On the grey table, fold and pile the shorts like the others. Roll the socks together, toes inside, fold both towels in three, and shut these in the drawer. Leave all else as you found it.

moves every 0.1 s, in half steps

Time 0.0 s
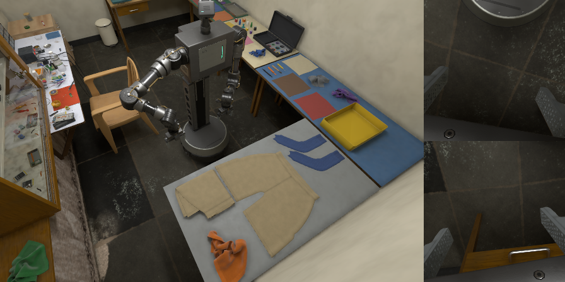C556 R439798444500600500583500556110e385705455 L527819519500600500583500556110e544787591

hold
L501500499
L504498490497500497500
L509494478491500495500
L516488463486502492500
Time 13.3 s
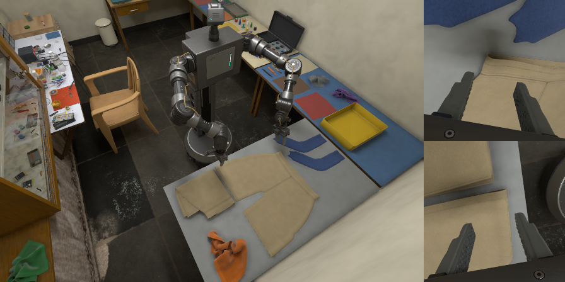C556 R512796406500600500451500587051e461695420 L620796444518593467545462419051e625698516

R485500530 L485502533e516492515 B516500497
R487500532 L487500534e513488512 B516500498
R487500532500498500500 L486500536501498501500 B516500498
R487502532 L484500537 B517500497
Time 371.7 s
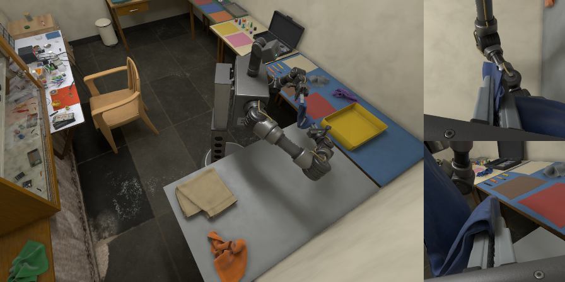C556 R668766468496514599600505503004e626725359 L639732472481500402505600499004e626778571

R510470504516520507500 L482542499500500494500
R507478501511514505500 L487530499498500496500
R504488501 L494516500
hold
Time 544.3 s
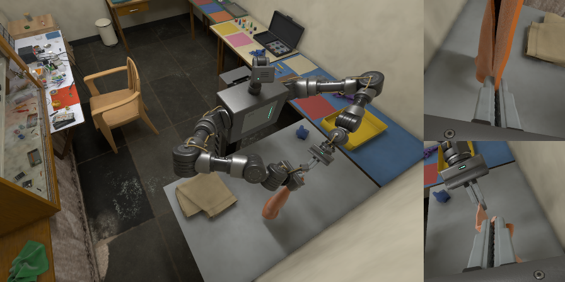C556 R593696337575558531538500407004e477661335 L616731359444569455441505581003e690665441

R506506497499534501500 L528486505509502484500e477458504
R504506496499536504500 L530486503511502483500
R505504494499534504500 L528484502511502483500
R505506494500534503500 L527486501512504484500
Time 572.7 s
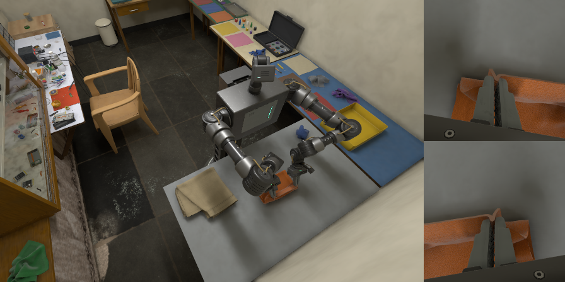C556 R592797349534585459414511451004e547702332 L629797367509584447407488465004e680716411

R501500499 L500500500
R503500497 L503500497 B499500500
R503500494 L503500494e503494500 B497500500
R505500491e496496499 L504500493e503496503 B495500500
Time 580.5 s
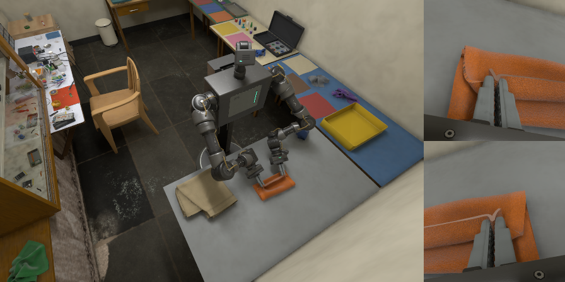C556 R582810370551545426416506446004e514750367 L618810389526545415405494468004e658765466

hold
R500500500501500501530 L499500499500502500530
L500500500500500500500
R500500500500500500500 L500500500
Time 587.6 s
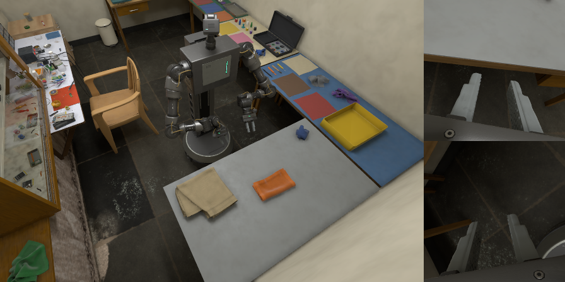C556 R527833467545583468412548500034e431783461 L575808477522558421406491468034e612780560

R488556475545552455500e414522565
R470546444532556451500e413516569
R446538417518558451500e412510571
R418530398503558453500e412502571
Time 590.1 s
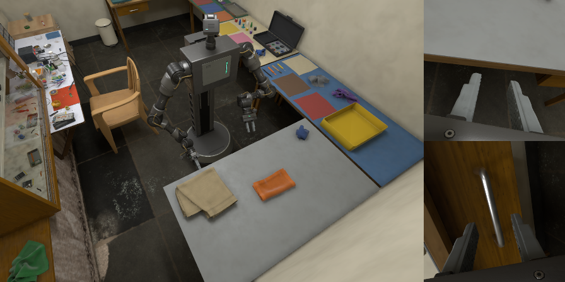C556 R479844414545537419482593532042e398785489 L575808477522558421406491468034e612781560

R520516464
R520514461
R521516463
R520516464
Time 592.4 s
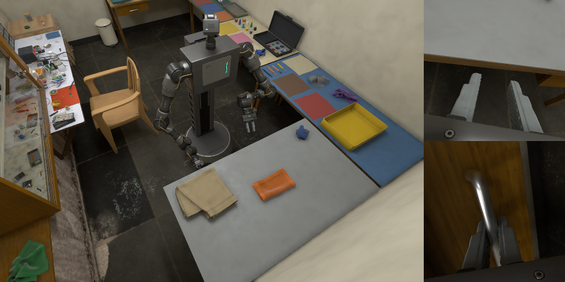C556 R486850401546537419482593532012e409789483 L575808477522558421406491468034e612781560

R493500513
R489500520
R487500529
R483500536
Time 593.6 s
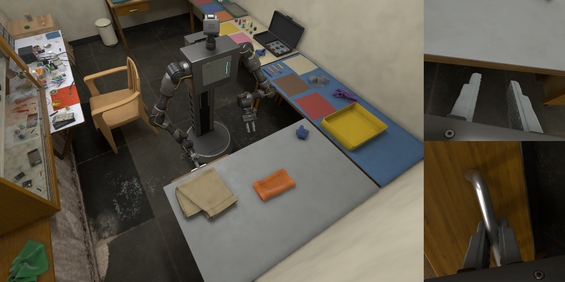C556 R477849417546537419482593532012e399787492 L575809477521558421406491468034e612781560

R472500550
R472500550
R472500550
R470500552
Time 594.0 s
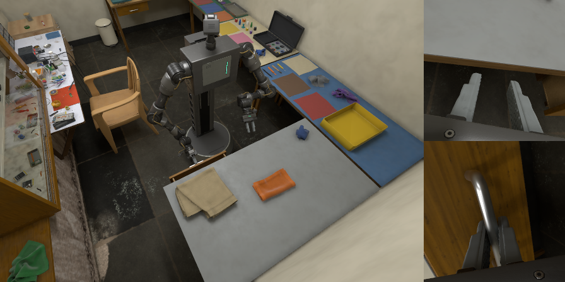C556 R473849425546537419482593532012e395786497 L575809477521558421406491468034e612781560

R470500552
R470500552
R472500550
R472500550
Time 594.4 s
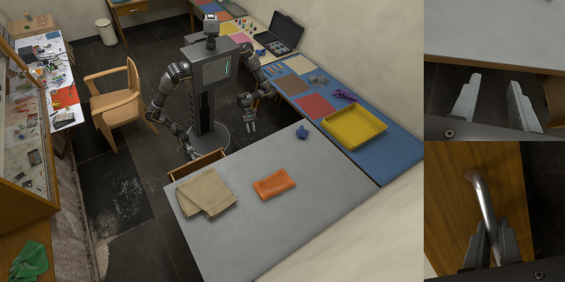C556 R469849433546537419482593532012e391785501 L575809477521558421406491468034e612781560

R470500552
R469500550
R470500549
R473500543
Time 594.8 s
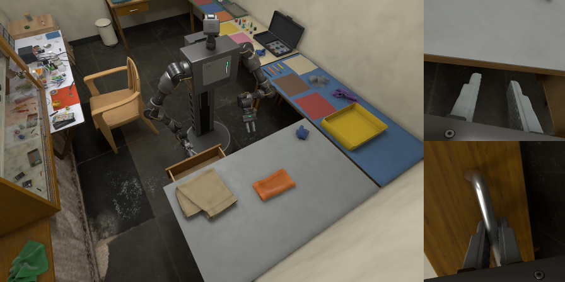C556 R465849440546537419482593532012e388783506 L575809477521558421406491468034e612781560

R476500540
R480500530
R485500522
hold
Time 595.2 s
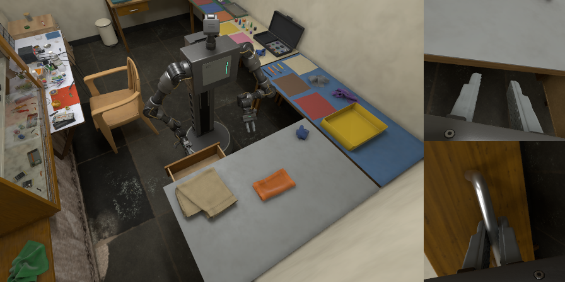C556 R463849444546537419482593532012e386782508 L575809477521558421406491468034e612781560

hold
hold
R490500513
R486500517
R485500522
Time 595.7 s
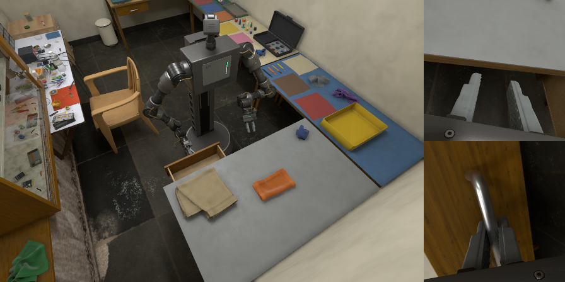C556 R462849444546537419482593532012e386782509 L575809477521558421406491468034e612781560

R484500523
R485500522
R485500522
R485500522
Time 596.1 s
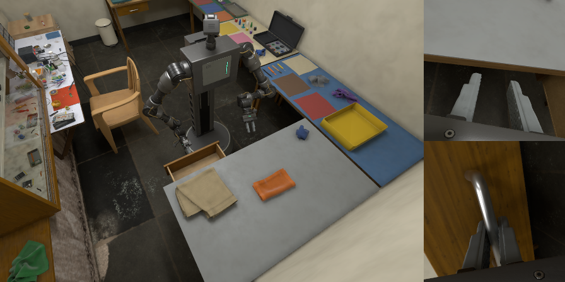C556 R461849447546537419482593532012e385781510 L575809477521558421406491468034e612781560

R485500522
R484500523
R484500523
R484500523
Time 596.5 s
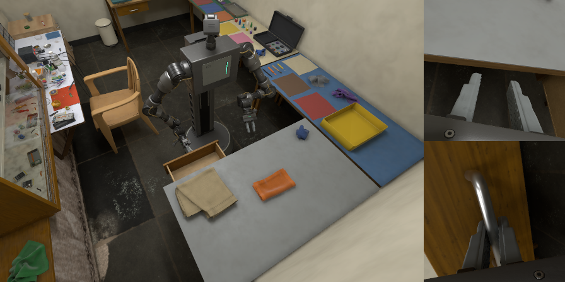C556 R460849449546537419482593532012e384781512 L575809477521558421406491468034e612781560

R485500522
R484500520
R484500520
R485500522
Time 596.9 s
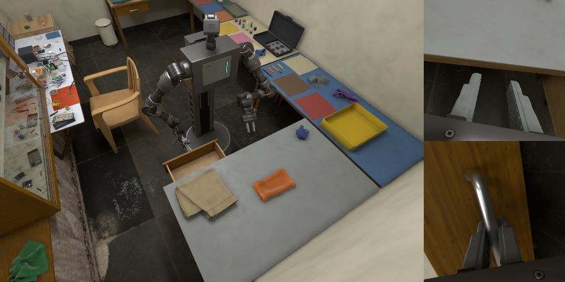C556 R459849451546537419482593532012e383780513 L575809477521558421406491468034e612781560

R484500523
R484500523
R484500520
R484500520
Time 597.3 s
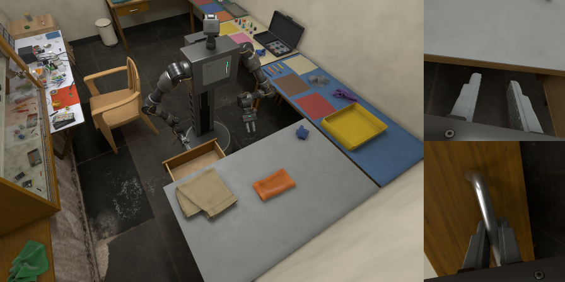C556 R457849453546537419482593532012e383780514 L575809477521558421406491468034e612781560

R484500520
R482500522
R482500522
R482500522
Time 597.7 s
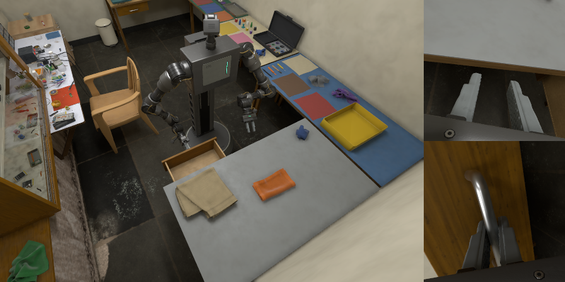C556 R456849455546537419482593532012e382779515 L575809477521558421406491468034e612781560

R484500520
R484500520
R484500520
R482500522
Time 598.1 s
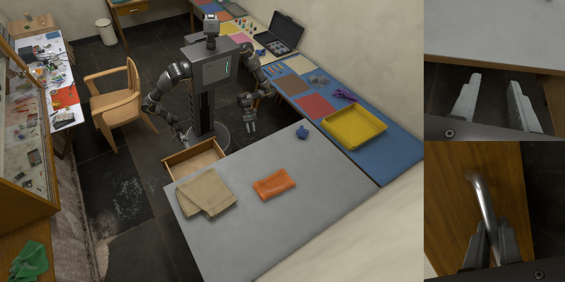C556 R455849458546537419482593532012e381779517 L575809477521558421406491468034e612781560

R482500522
R482500522
R484500520
R484500520
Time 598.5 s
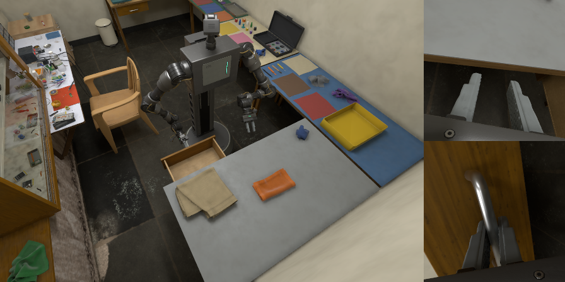C556 R454849460546537419482593532012e381778518 L575809477521558421406491468034e612781560

R484500520
R482500522
R482500522
R482500522
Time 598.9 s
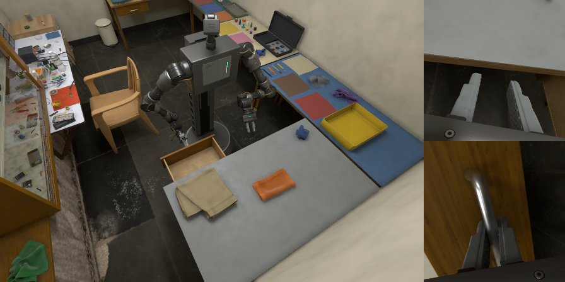C556 R453849462546537419482593532012e380777519 L575809477521558421406491468034e612781560

R482500522
R482500522
R482500522
R484500520
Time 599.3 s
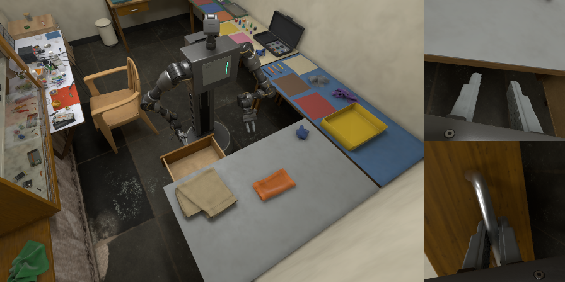C556 R451849464546537419482593532012e380777521 L575809477521558421406491468034e612781560

R482500522
R482500522
R482500522
R484500520
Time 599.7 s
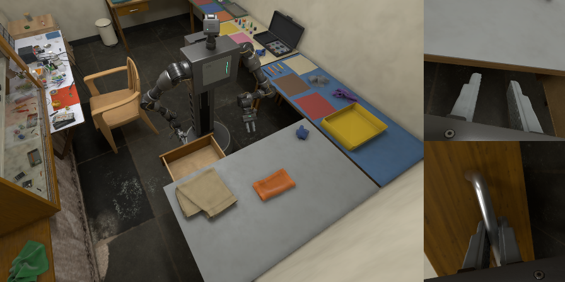C556 R450849466546537419482593532012e379776522 L575809477521558421406491468034e612781560

R482500522
R482500522
R482500522
R482500522
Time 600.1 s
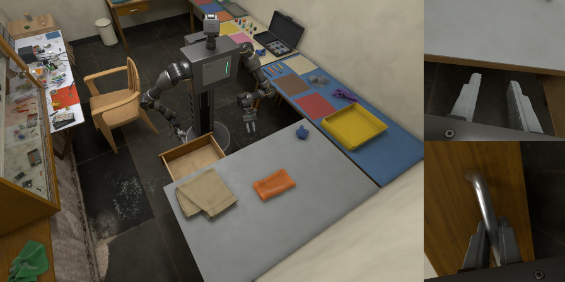C556 R449849469546537419482593532012e379776523 L575809477521558421406491468034e612781560

R482500522
R482500522
R481500520
R481500520
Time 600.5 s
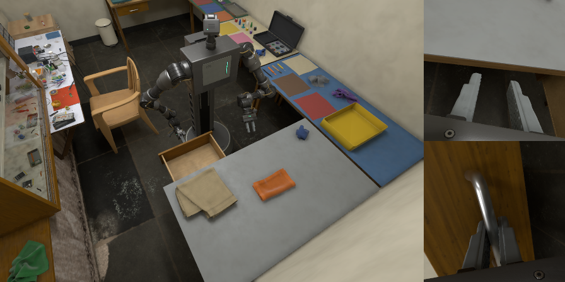C556 R448849471546537419482593532012e378775525 L575809477521558421406491468034e612781560

R482500522501502501500
R482500522
R482500522
R482500522
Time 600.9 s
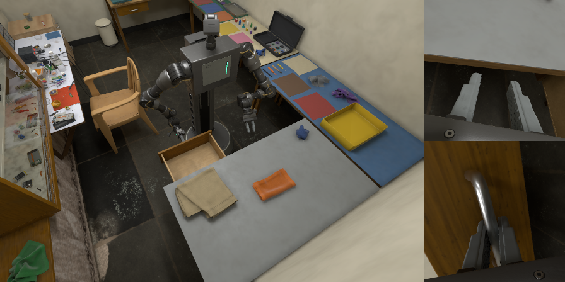C556 R446849473546537419482593532012e378775526 L575809477521558421406491468034e612781560

R482500522
R482500519
R482500519
R482500522
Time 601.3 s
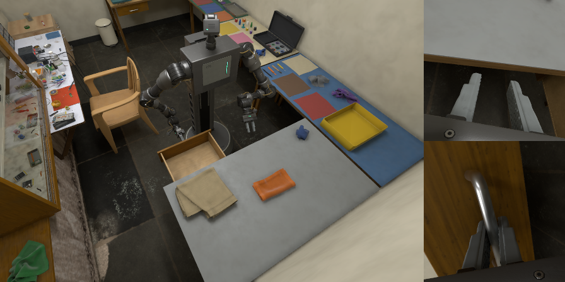C556 R445849475546537419482593532012e377774527 L575809477521558421406491468034e612781560

R482500522
R482500522
R482500522
R482500522
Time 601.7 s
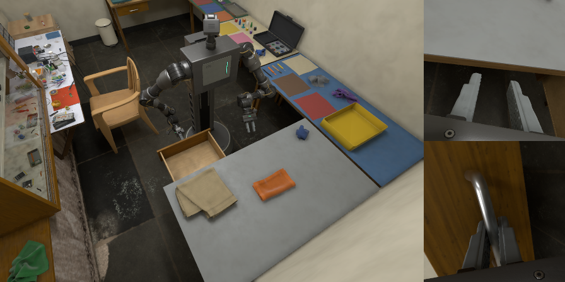C556 R444849477546537419482593532012e377773529 L575809477521558421406491468034e612781560

R482500522
R484500517
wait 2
R488500510
hold
R486500512
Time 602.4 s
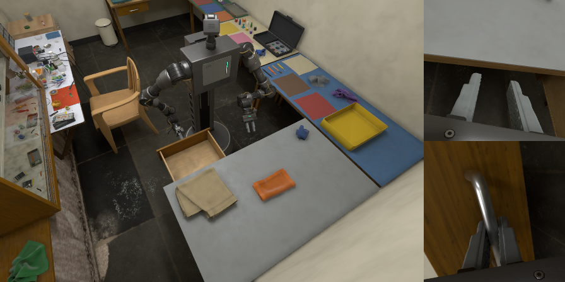C556 R443849479546537419482593532012e377773530 L575809477521558421406491468034e612781560

R485500516
R482500519
R481500520
R482500522
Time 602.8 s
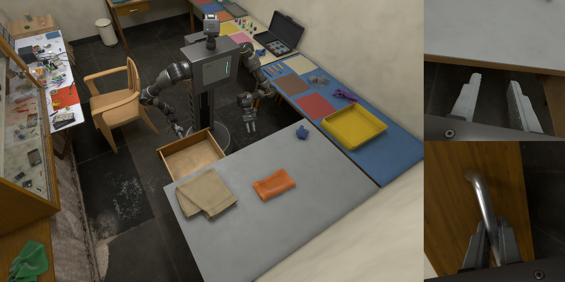C556 R442849480546537419482593532012e377773530 L575809477521558421406491468034e612781560

R482500522
R482500522
R482500519
R482500519501504501500
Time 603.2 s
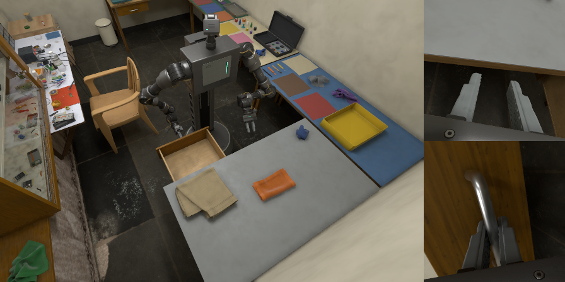C556 R441849483546537419482593532012e376772532 L575809477521558421406491468034e612781560

R482500522
R482500522
R482500522
R482500522
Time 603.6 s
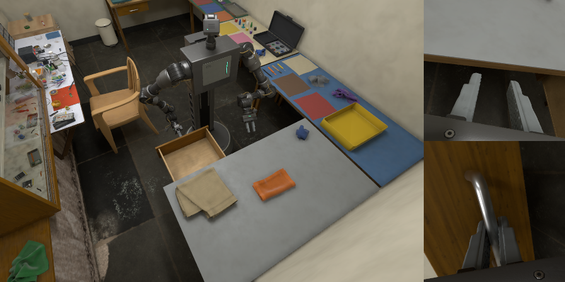C556 R440849485545537419482593532012e376772533 L575809477521558421406491468034e612781560

R482500522
R482500522
R482500522
R482500522
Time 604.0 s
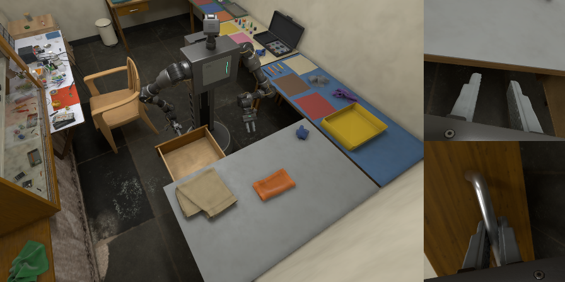C556 R439849487545537419482593532012e376771535 L575809477521558421406491468034e612781560

R484500520
R480500525
R478500529
R499500501500500500500
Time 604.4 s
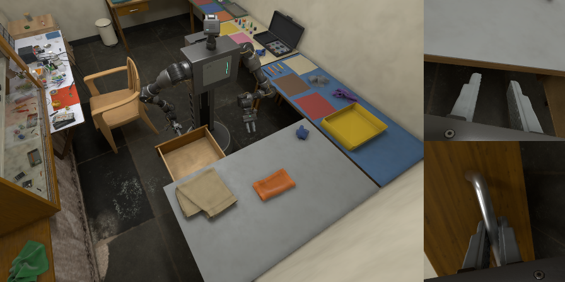C556 R439849487545537418482593532012e377771535 L576809477521558421406491468034e612781561

hold
hold
hold
L503502500
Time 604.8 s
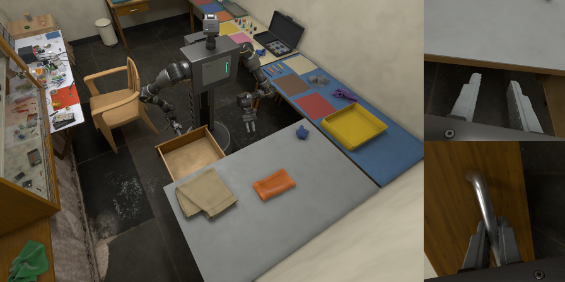C556 R439849487545537418482593532012e376771535 L575808477521558421406491468034e612781560

R500500500 B500500500
hold
hold
R500500500
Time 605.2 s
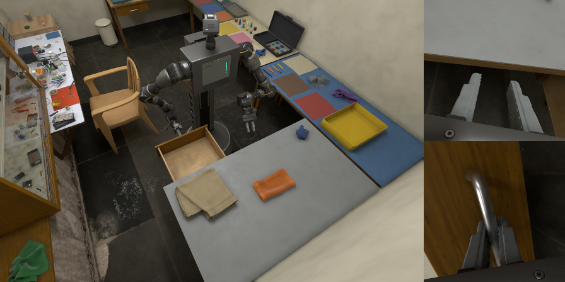C556 R439849487545537418482593532012e376771535 L575808477521558421406491468034e613780560

hold
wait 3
R501500499500500500532
hold
hold
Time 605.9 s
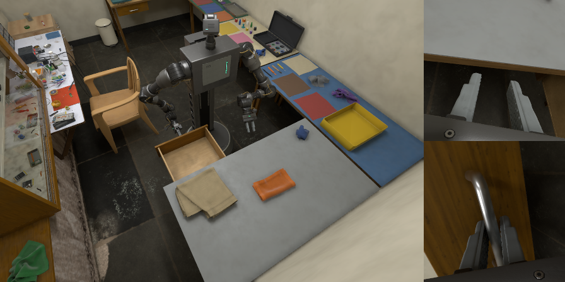C556 R439849487545537418482593532023e376771535 L575808477521558421406491468034e613780561

hold
hold
hold
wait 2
B495500500
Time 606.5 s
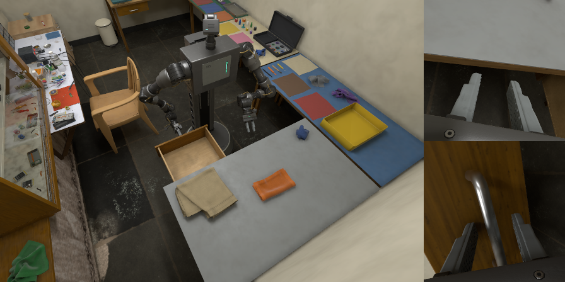C556 R439849487545537418482593532044e376771535 L575808477521558421406491468034e613780561

B483500500
B468500500
B457500500
R496498507 B455500500
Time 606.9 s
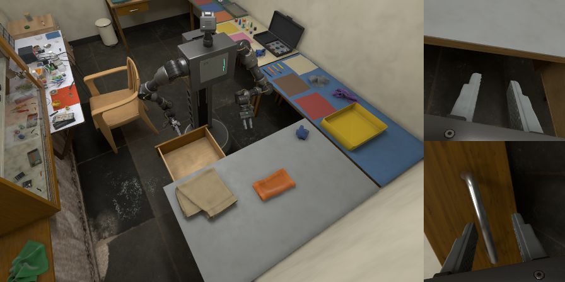C556 R433849497545537419482593532044e371771546 L569809488521558421406491468034e607780571

B463500500
B479500499
B494500498
B501500494
